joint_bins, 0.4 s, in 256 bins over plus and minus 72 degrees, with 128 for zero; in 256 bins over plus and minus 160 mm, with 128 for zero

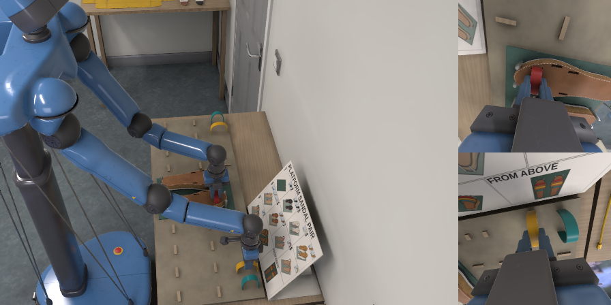R joints 16 40 44 0 -84 -17, 627 -377 66, 0 0 -100, 1 -100 0, 19. L joints -30 33 59 0 -91 -60, 553 -56 79, 1 0 -100, -100 -1 -1, 19. Torso joints 771. Base. Camera 378 -1263 1526, 13 70 -70, 99 -14 4

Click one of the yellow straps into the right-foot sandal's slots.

126 117 162 128 104 117 0 128 126 135 128 123 128 82 128 128 128 128
